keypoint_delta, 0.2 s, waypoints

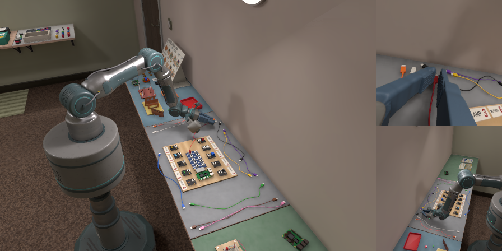R 124 1015 1444, 91 42 1, 6 -11 -99, 9. Base. Camera 1063, -2 58 81, 100 3 0

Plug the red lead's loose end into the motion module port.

R505481499499503483493510491
